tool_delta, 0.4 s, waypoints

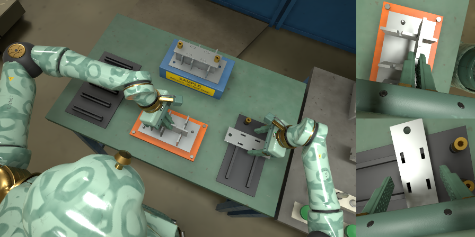R 312 804 246, -39 91 16, 39 0 92, 76. L 12 750 284, 42 89 -17, -39 1 -92, 5. Base. Camera 859, 5 92 38, 100 -5 0

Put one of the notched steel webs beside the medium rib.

R500500500500500500500 L490501520500500500496
